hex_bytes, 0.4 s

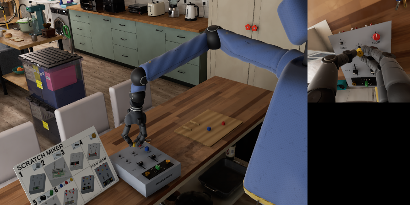R -146 943 1437, -13 99 -6, 89 15 43, 7, tips 0 -16 176, 15 16 178, -15 13 178. Base. Camera 1087, -2 45 89, 100 5 0

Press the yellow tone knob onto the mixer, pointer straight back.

7F979C9096917E47D3FFF800800800800800800800800800800800800
